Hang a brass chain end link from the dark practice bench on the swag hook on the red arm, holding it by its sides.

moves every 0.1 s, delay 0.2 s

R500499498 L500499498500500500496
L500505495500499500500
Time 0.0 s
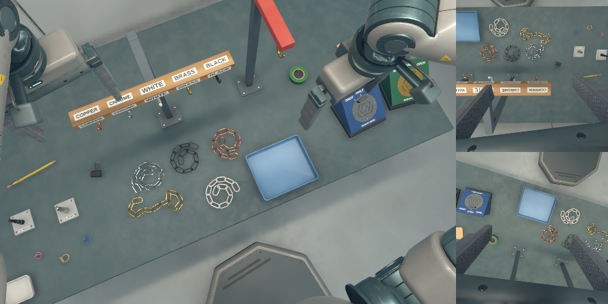C575 R546658316500600500414500448128e625602288 L434643306500600500414501448128e433600224

R501499499 L500513492501498500492
R504499500 L500527486501495500500e478502483
R506499501 L500539481502493500490e469504476
R509499502 L501550477502491500500
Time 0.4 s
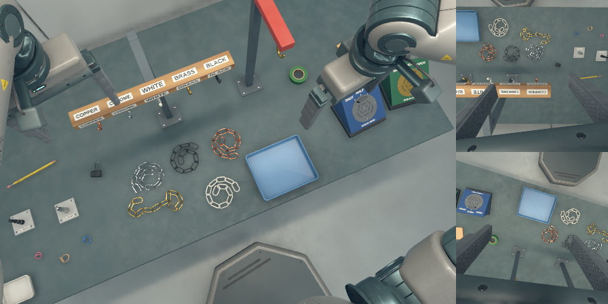C575 R546658316500600500414500448128e626602288 L434646305500600500415500447116e432600223

R512499503 L501557474503490500489e463510473
R515499505 L501561474503489500500e463513476
R518499506 L501562475503488500489
R520499507 L501563476503487500500
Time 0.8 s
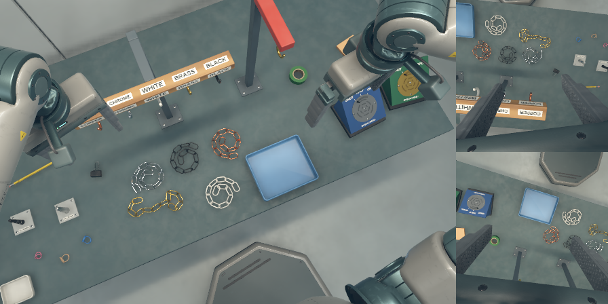C575 R549658317500600500414500448128e628604288 L434663298499600503421501438095e422601214

R521499507 L500564477503487500488e470520488
R523499508 L500565478503486500500
R524499508 L498565480502485499487e470527497
R525499509 L497565482502485499500e473528501
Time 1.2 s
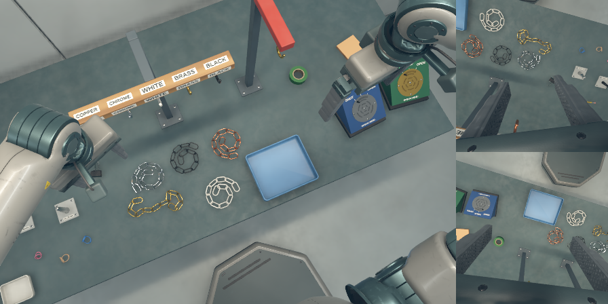C575 R556658320499600500414499448128e633607289 L434684291498600506431503427072e411605207

R526499509 L497566484502484499487e471534505
R526499509 L496566486502483499500e472538508
R526499509 L495567488502482499486e471544511
R526499509 L494567491502482499500e475544513
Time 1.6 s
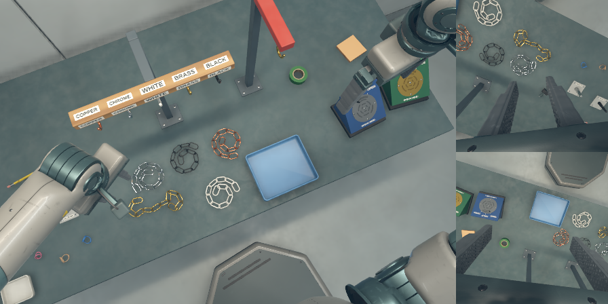C575 R563658323499600500414499448128e638611289 L434704286497600507444505417046e402614206

R526499509 L493567493501481499493e476549515
R525499509 L492567496501481499500
R524499508 L491567498501480498500e482551518
R523499508 L490567501500479498500e484552519
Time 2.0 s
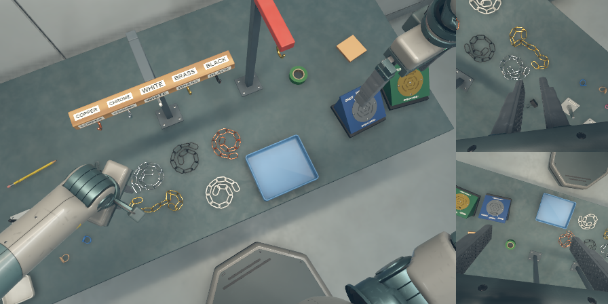C575 R573658327499600500414499448128e644616288 L431730283496600508465506406025e393628209

R521499507 L489567503499479498500
R519499506 L488566506499478498500e489556519
R517499506 L487565508498478498500e491559518
R515499505 L486563510497479497500e495555518
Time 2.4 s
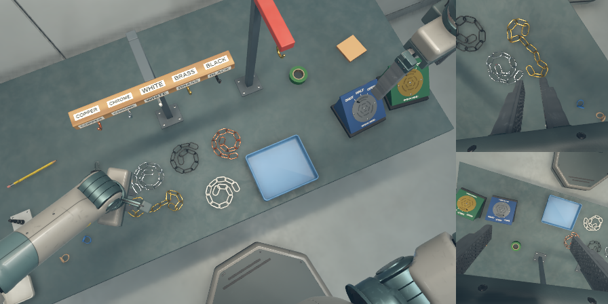C575 R580658330499600500414499448128e648621288 L428752284497600506489506401025e388645216

R513499504 L486559511497480497500e501546520
R510499502 L488550510497483498500
R508499500 L491538508498487499500
L494524505499491499500
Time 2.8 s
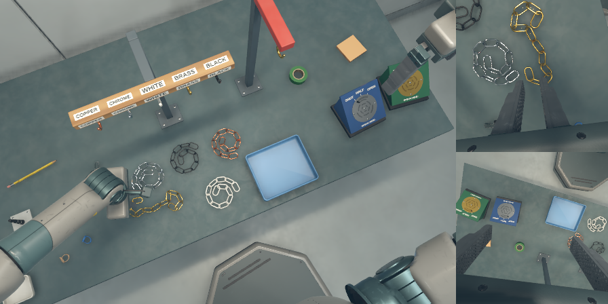C575 R585658333500600500414499448128e650623288 L423774287499600501513502401025e386663222

hold
hold
hold
hold
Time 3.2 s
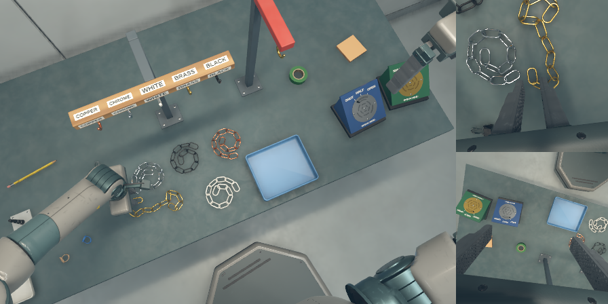C575 R587658333500600500414500448128e651625288 L421782289500600499523499403025e387670225

R500499499
hold
hold
R499498497
hold
L500499498
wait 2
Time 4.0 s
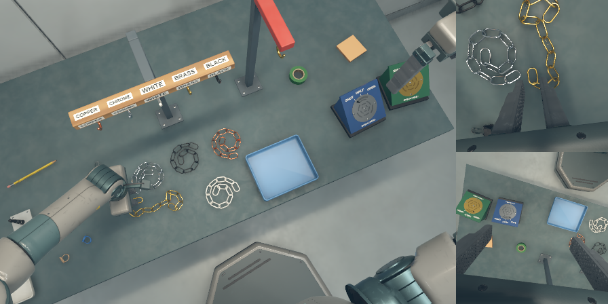C575 R587658333500600500414500448128e651624288 L421782289500600500523500403025e387670225

L500500499
L501508498
L503518498
L504525498500499500500
L504527498
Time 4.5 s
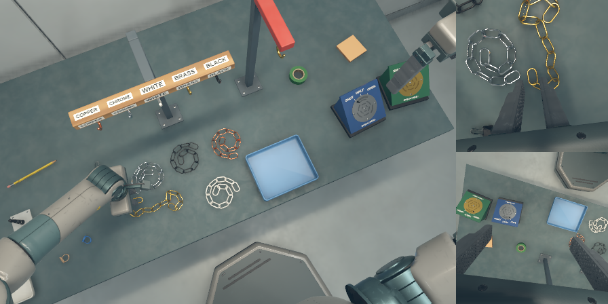C575 R587658333500600500414500448128e651624288 L422783289500600500523500403025e387670225

L502523498
L501519498e501518503
L501511498e500513501
L500505498e499510499
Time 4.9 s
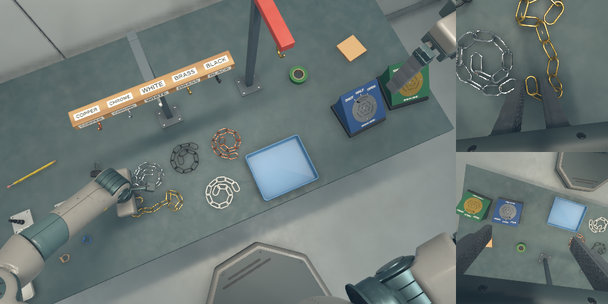C575 R587658333500600500414500448128e651624288 L423791289500600500524500403025e388676228

Le500504500
hold
hold
hold
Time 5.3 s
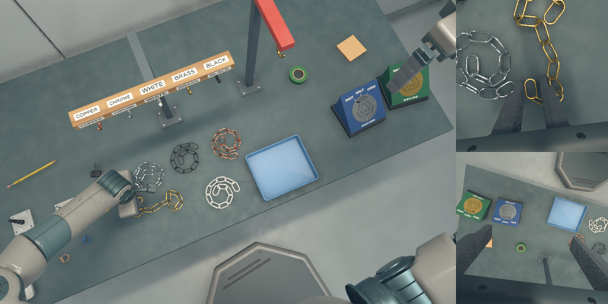C575 R587658333500600500414500448128e651624288 L423794289500600500524500403025e387679228

L500499499500500500475
hold
hold
hold
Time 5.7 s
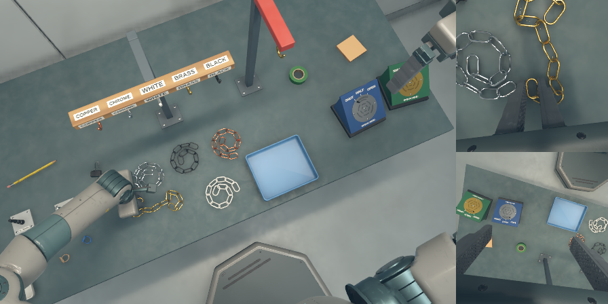C575 R587658333500600500414500448128e651624288 L423794289500600500524500403019e387679228

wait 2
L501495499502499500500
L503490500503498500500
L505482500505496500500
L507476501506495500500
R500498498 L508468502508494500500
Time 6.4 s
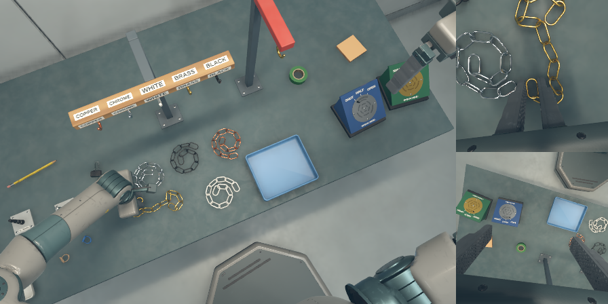C575 R587658333500600500414500448128e651624288 L423793289500600500525501403019e387678227

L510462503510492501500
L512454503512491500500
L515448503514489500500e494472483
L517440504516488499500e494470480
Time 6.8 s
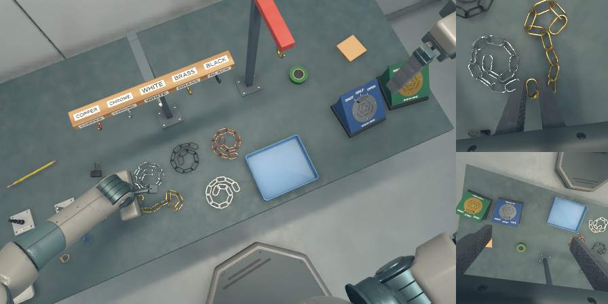C575 R587658333500600500414500448128e651624288 L426783290499600510532510406019e385673223

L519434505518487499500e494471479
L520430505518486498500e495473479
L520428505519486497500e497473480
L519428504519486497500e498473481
